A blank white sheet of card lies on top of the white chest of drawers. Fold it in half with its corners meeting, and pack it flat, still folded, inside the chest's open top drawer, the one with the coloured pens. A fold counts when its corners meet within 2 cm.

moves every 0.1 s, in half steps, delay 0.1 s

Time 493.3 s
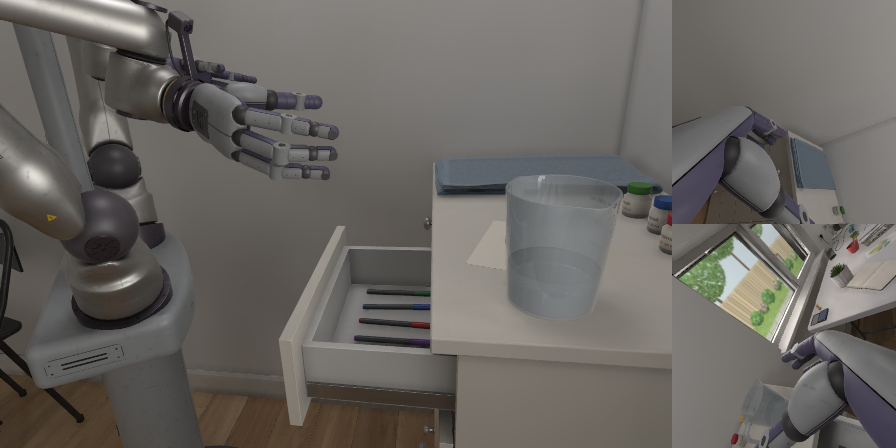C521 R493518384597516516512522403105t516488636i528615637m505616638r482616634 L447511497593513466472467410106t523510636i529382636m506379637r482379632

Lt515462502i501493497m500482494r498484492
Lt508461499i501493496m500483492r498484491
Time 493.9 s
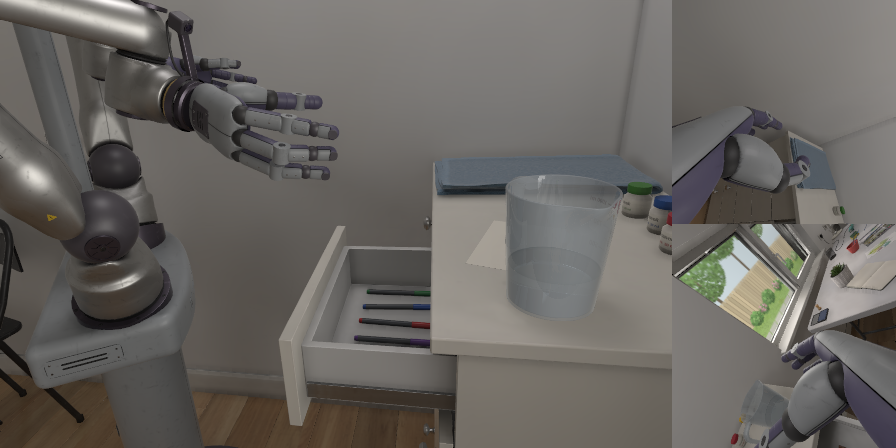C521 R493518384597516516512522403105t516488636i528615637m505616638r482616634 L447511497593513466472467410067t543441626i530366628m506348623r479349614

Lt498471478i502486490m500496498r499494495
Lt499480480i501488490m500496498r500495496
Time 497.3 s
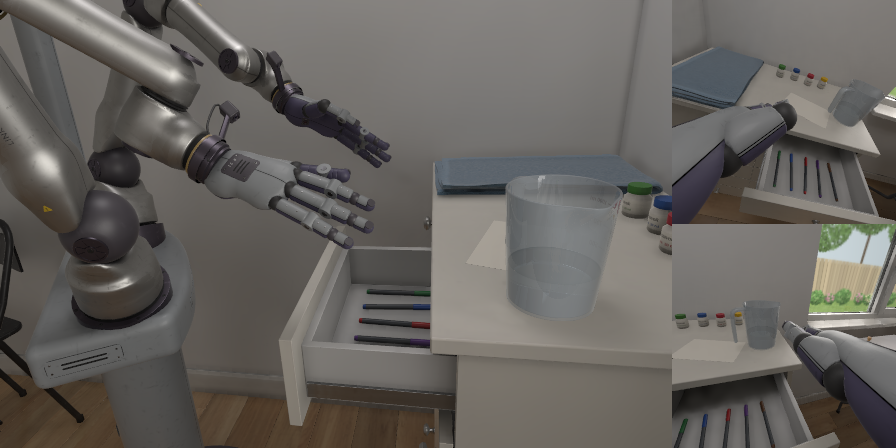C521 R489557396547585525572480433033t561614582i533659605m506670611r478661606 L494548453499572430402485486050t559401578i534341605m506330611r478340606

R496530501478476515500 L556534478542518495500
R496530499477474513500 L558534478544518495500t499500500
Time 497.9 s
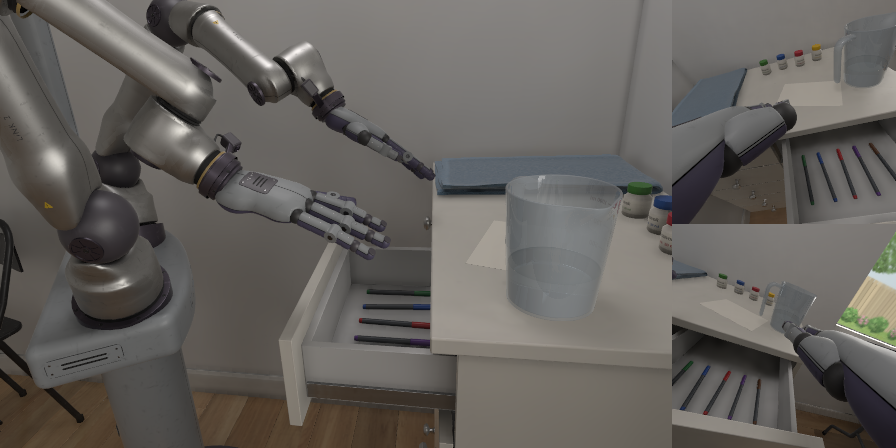C521 R487568395526596511591479464033t561614582i533659605m506670611r478661606 L513561447497597476400497497050t559401579i534341605m505330611r478340606

R501526496479472513500 L555532476545506484500t503500501
R502522493482474510500 L550530480541504483500
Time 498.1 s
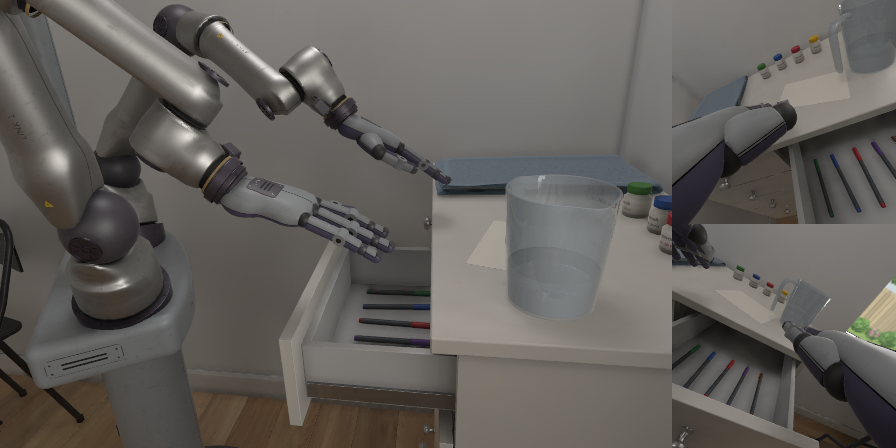C521 R486571395520598506595482475033t561614582i533659605m506670611r478661606 L519565446503600493400503499050t560402579i534341605m505330611r478340606

R502518493483478507500 L542526481535502485500t499500499
R501512497487484506500 L529516487526500488500t498500499
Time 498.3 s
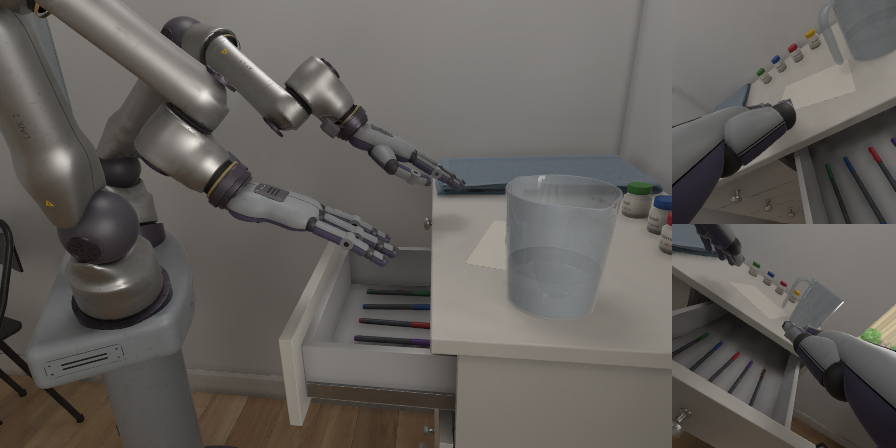C521 R486573394517599501597483485033t561614582i533659605m506670611r478661606 L524568444508599507400508501050t561401579i534341605m505330611r478340606

R502508499493490504500 L518510492516500491500
L510504497
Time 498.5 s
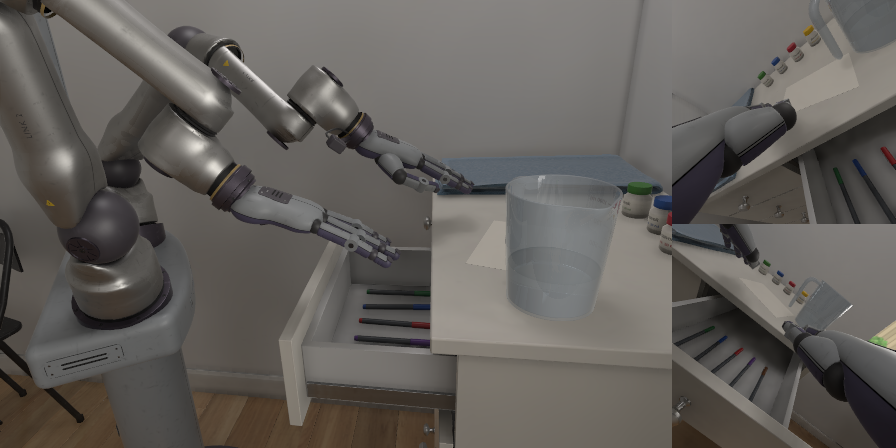C521 R487574394515599499598485490033t561614582i533659605m506670611r478661606 L526569444512598513401512501050t559401578i534341605m505330611r478340606

L502502499t501500500
Lt502500501
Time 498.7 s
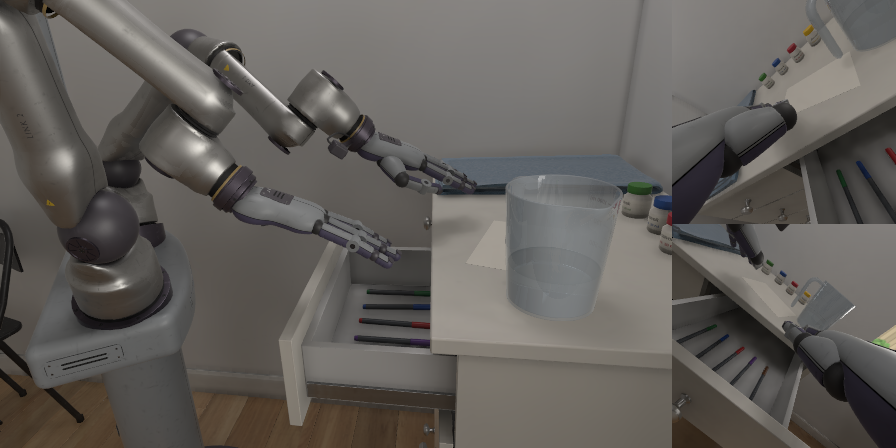C521 R487574393515599498598485490033t561614582i533659605m506670611r478661606 L527569444512598514401512501050t559401578i534341605m506330611r478340606

hold
L502500499t499500500
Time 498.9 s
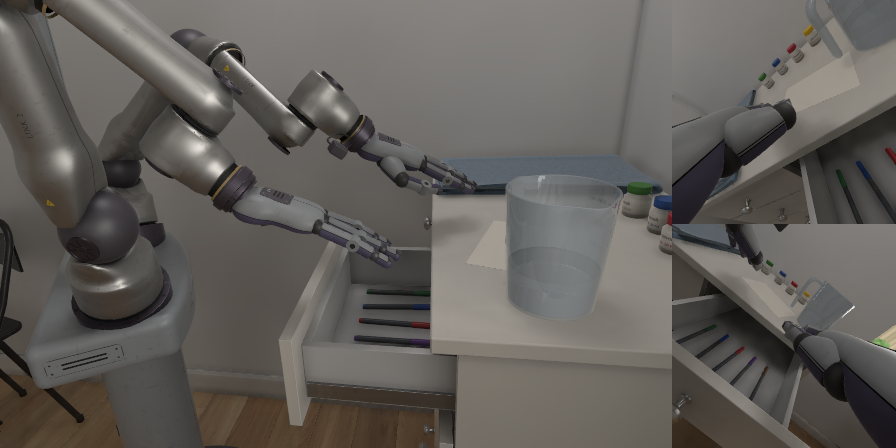C521 R487574393515599499598485490033t561614582i533659605m506670611r478661606 L527569444512598514401512501050t561401579i534341605m506330611r478340606

L508506498
L513514496
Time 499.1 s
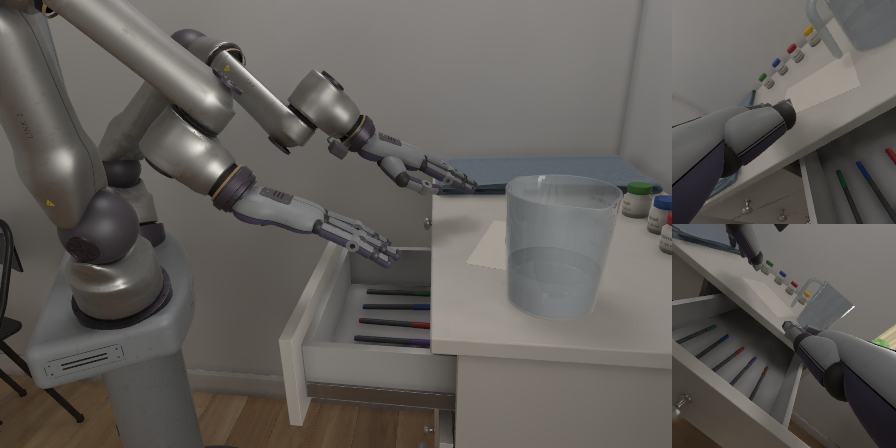C521 R487574393515599499598485490033t561614582i533659605m506670611r478661606 L527569443512598514401512501050t560401579i534341605m506330611r478340606

L528526489
L539534486t501500500
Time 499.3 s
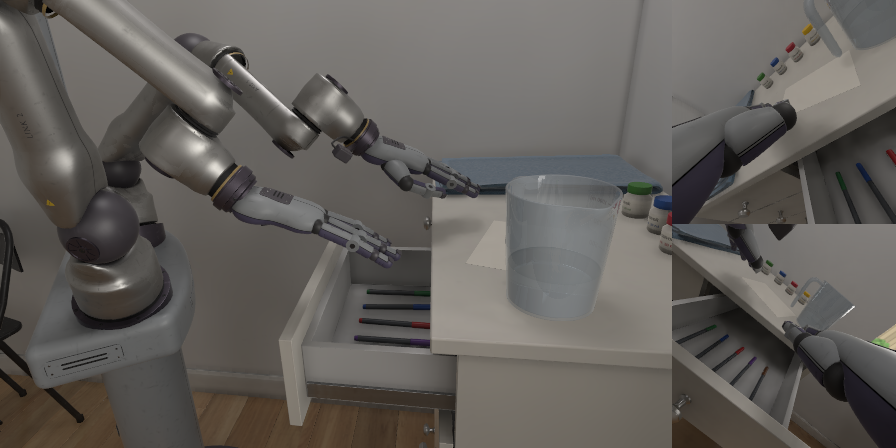C521 R487574394515599499598485490033t561614582i533659605m505670611r478661606 L530572442512598514401512501050t559401579i534341605m506330611r478340606

L543540484t502500501
L539538486
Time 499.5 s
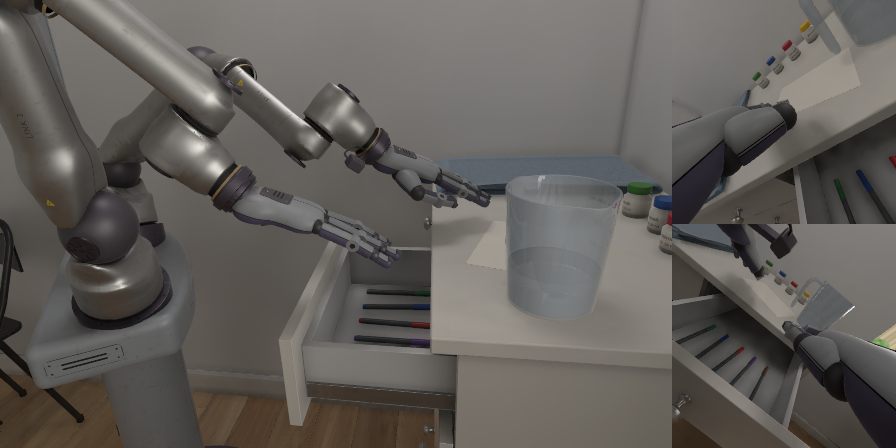C521 R487574394515599499598485490033t561614582i533659605m506670611r478661606 L535576440512598514401512501050t560401579i534341605m506330611r478340606

L532538488t499500500
L521536493
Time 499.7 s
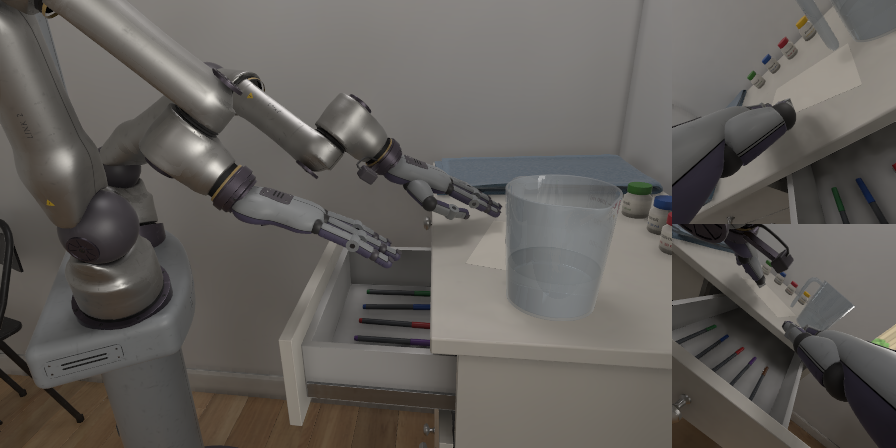C521 R487574394515599499598485490033t561614582i533659605m505670611r478661606 L539580439512598514401512501050t561401579i534341605m505330611r478340606

L510532497
L504526499
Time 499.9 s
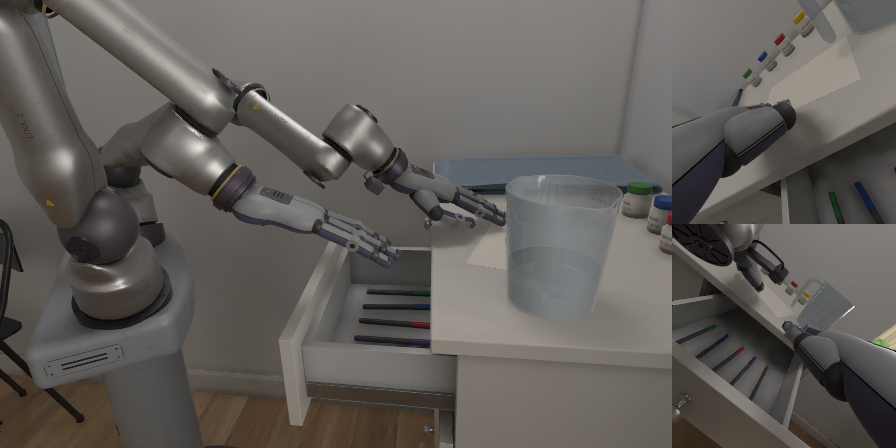C521 R487574394515599499598485490033t561614582i533659605m505670611r478661606 L540584439512598514401512501050t559401579i534340605m506329610r478340606

L502520499t501500500
L500520500t502500501i500501501
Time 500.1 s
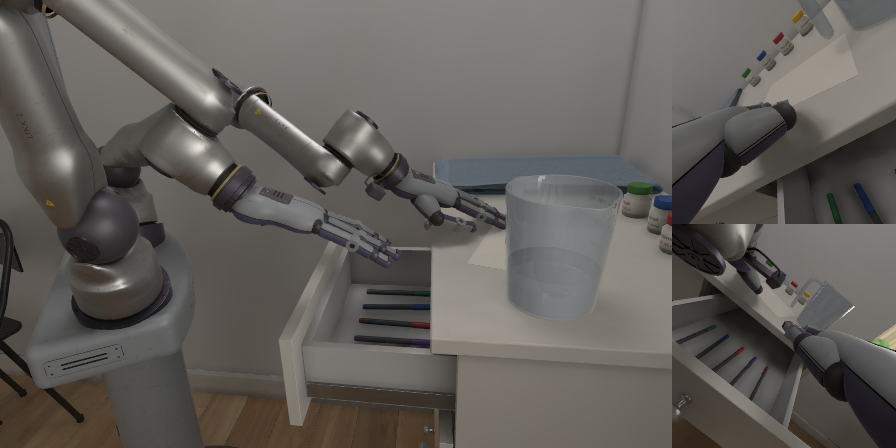C521 R487574394515599499598485490033t561614582i533659605m505670611r478661606 L541585438514598514401514501052t559401579i534339603m506328608r478340606

hold
Lt499501499i500502502
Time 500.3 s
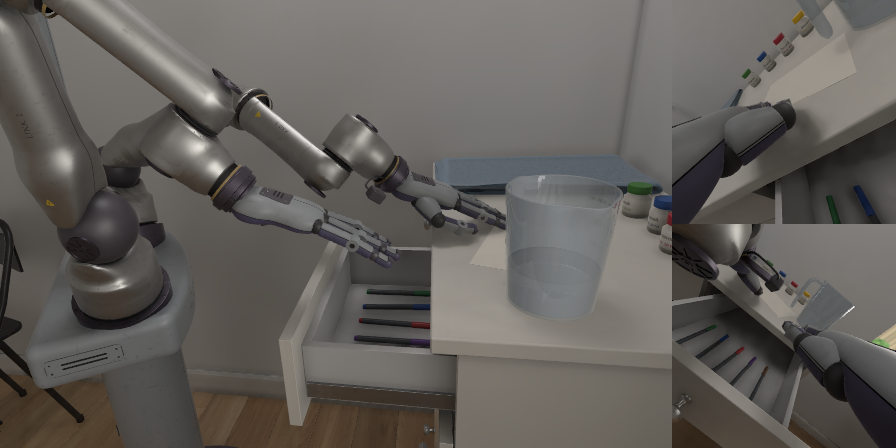C521 R487574394515599499598485490033t561614582i533659605m505670611r478661606 L541585438515598513401515501052t561401579i534339602m506327608r478340606

hold
L495512504i500503503
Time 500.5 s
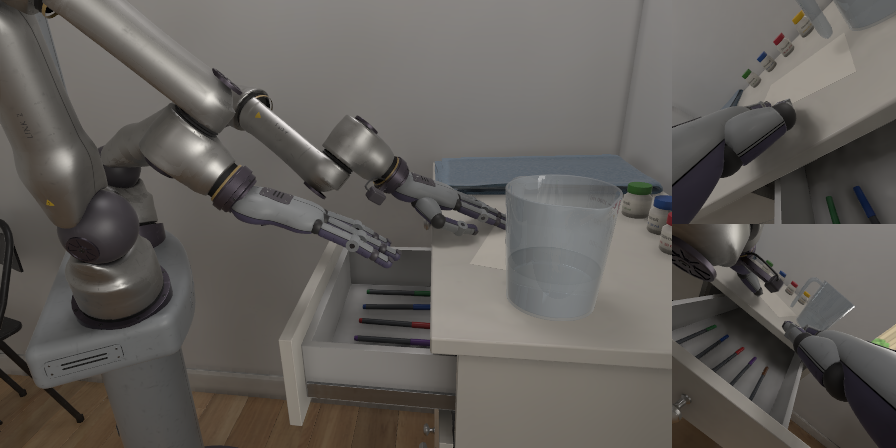C521 R487574394515599499598485490033t561614582i533659605m506670611r478661606 L541586438515598513401515501053t560402578i534338601m505327607r478340606

Li500503504
Lt501500501
Lt502499501
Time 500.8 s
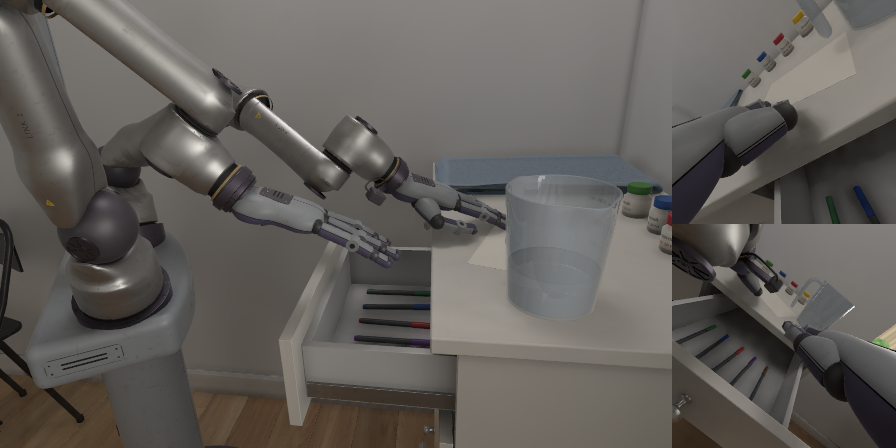C521 R487574394515599499598485490033t561614582i533659605m506670611r478661606 L541586438515598513401515501054t559402578i534338601m506327607r478340606

L496510508500502506500
L498512513500506506500t499500500
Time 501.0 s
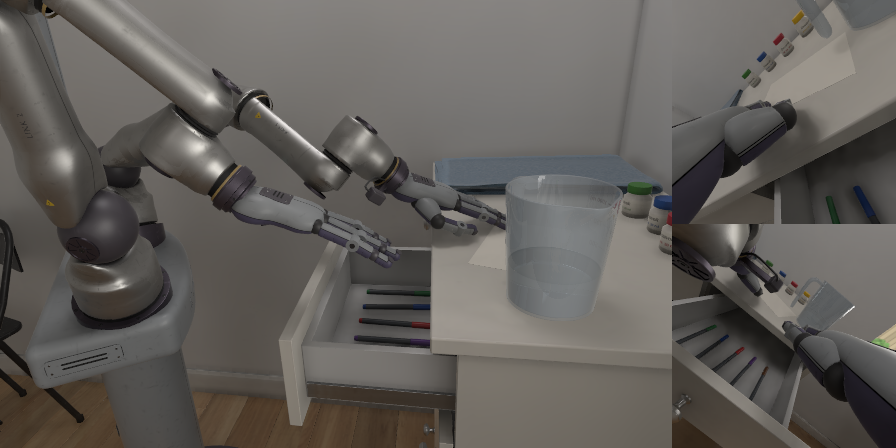C521 R487574393515599499598485490033t561614582i533659605m505670611r478661606 L541586438515598513401515502053t561402579i534338601m506327607r478340606

L498512521501512504500
L499514530499516504500
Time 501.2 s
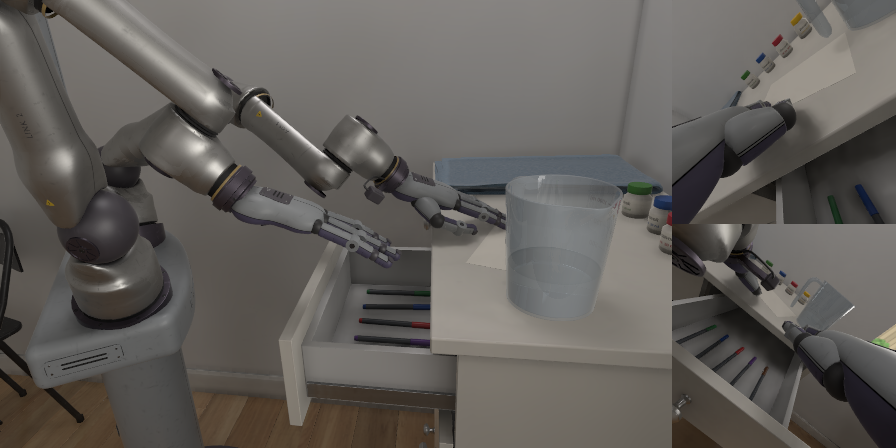C521 R487574393515599499598485490033t561614582i533659605m505670611r478661606 L541586440516598513401516506053t560402579i534338601m505327607r478340606

R500502506 L501514537499522503500
R499502517 L502514541498526501500t501500500
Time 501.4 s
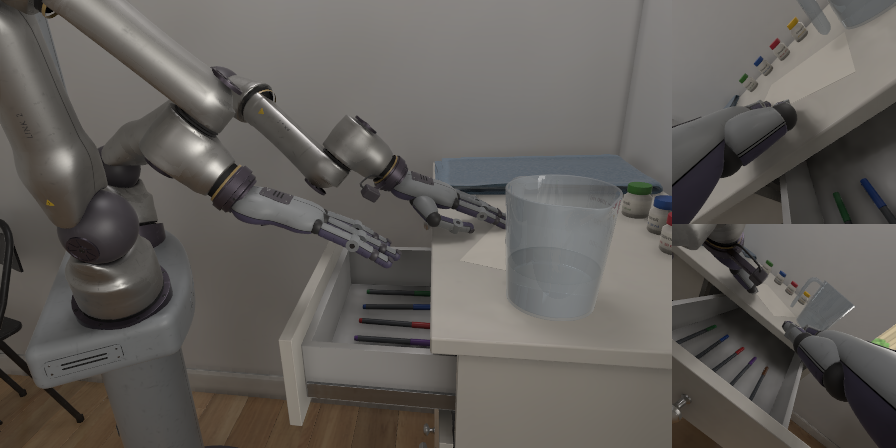C521 R487574394515599499598485490033t561614582i533659605m505670611r478661606 L542586443519598511403517515053t559402579i534338601m505327607r478340606

R500504534 L500514542497526503500t502500500
R500508548499498503500 L500514542497526503500
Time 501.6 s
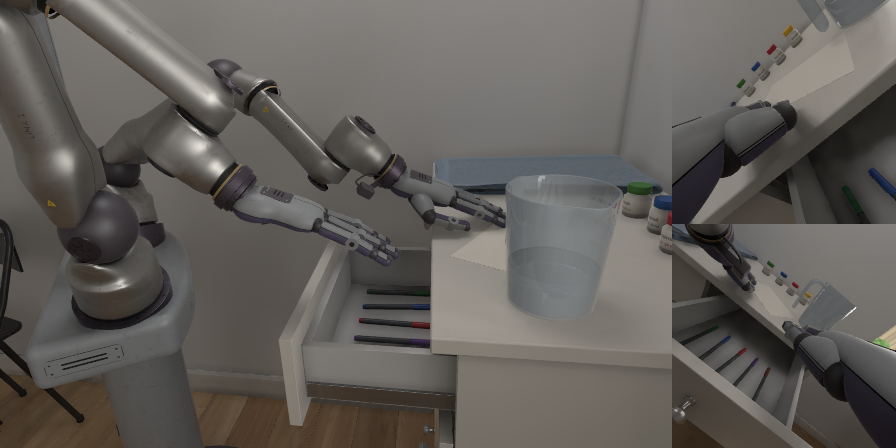C521 R487574397515599499598485490033t561614582i533659605m506670611r478661606 L543587447521597508405518525053t560402579i534338601m505327607r478340606

R498510561 L502514539496526501500t499500500
R497512570501500504500 L502514539496526501500
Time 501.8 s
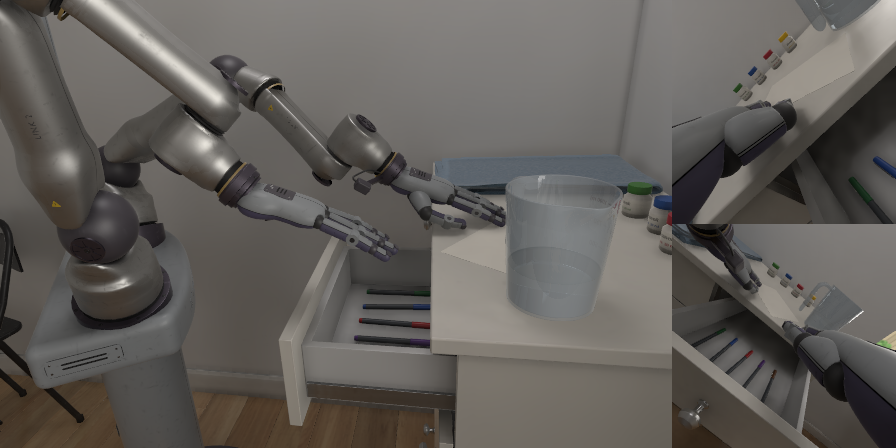C521 R486575404514599498598486490033t561614582i533659605m506670611r478661606 L544587451523597505408520534053t561402579i534338601m505327607r478340606

R497512572 L502514535496526501500
R500512573501500504500 L502514535497526503500
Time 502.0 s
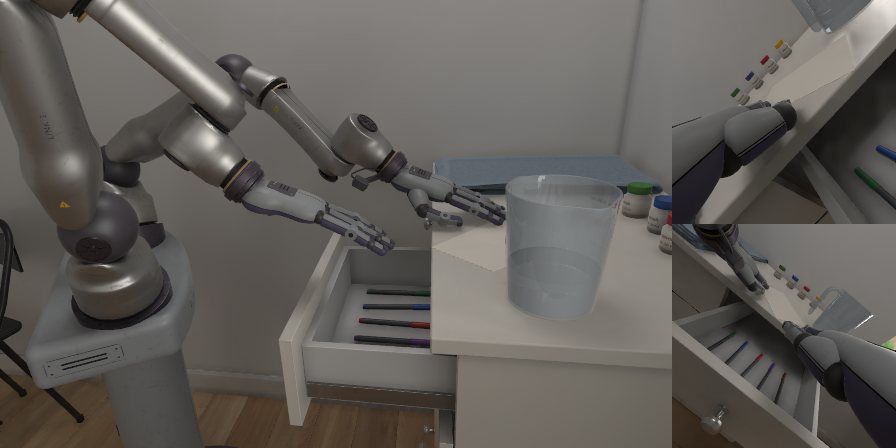C521 R486577412513599499599487490033t561614582i533659605m506670611r478661606 L545588454524597502412521543053t559402579i534338601m506327607r478340606

R500512573 L502514535497528503500t501500500
R499510570499500504500 L503510530498526501500t502500501
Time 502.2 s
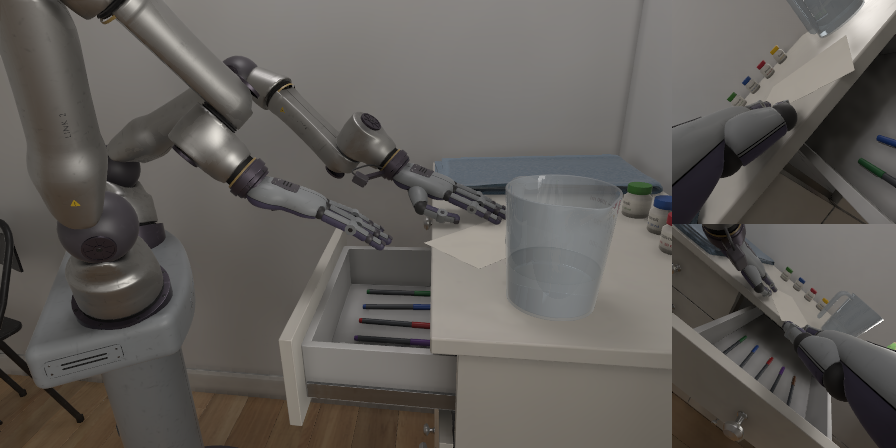C521 R486578420512599499599488490033t561614582i533659605m506670611r478661606 L546588458524597498417522552053t559402579i534338601m506327607r478340606

R497508558 L500506521498522501500
R498508547 L495510518499518503500t499500499
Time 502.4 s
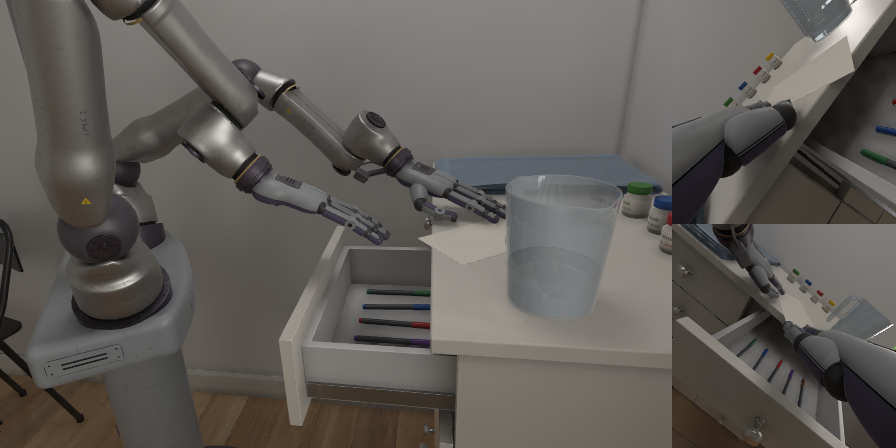C521 R486579427511599498599489490033t561614582i533659605m506670611r478661606 L547588460525597495422523559052t561402579i534339603m505328608r478340606

R499508542 L496512520501516504500
R501514544501500502500 L498510521503520503500
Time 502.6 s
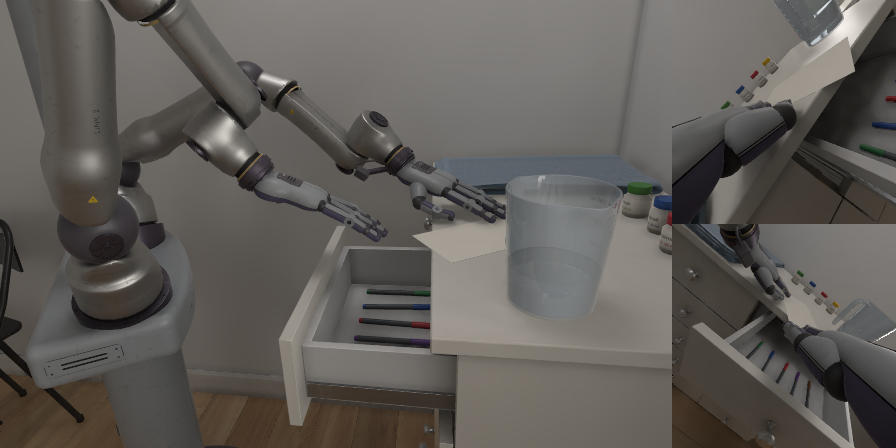C521 R486580432511599498599489490033t561614582i533659605m505670611r478661606 L547588462525597493426523563052t560402579i534339602m505328608r478340606

R503524549501500504500 L501510523502524506500
R502532546 L503510524502526506500t501500500
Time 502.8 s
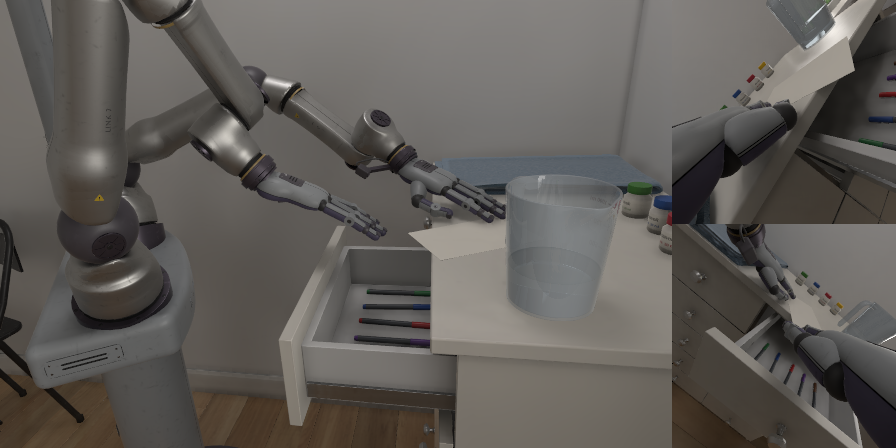C521 R486582437509600499599491490033t561614582i533659605m506670611r478661606 L548588464524597492432522570053t559402578i534339602m506327608r478340606

R501536529 L505508522501528504500t502500501
R503532516 L503510518501528504500
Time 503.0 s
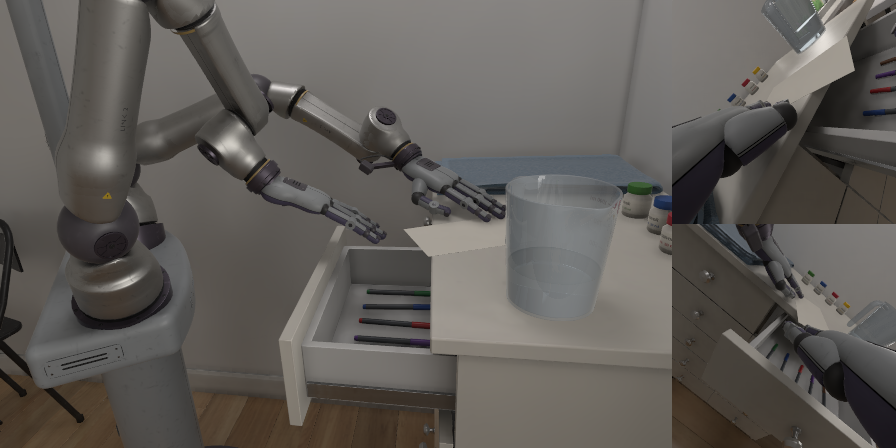C521 R486586441509600499599491490033t561614582i533659605m506670611r478661606 L549588466522597490439522576053t560402578i534339602m506327608r478340606

R502526508 L505508515501524504500t499500500
R501516502 L502508512503518501500
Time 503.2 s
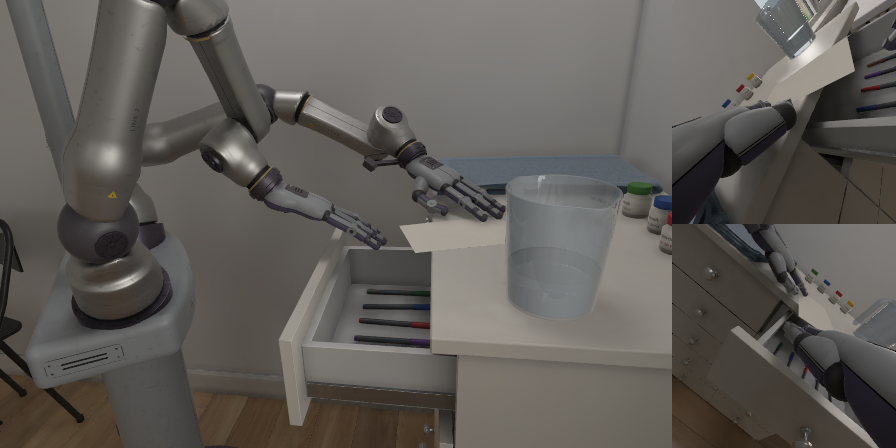C521 R486589442509600499599491490033t561614582i533659605m505670611r478661606 L550588468521597487446522581053t561402579i534339602m506327608r478340606

L499508509503512501500
L497508503503508503500
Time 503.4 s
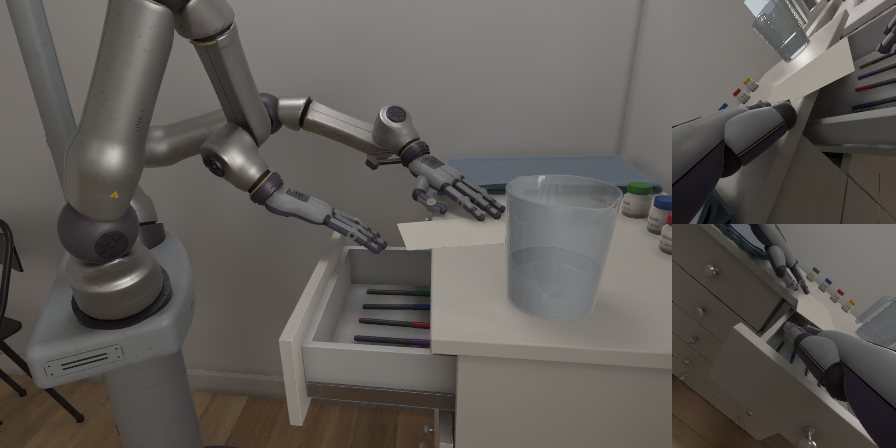C521 R486590442509600499599491490033t561614582i533659605m505670611r478661606 L550589469521597486450523583053t559402578i534339602m506327608r478340606

Lt501500500
Lt502500501
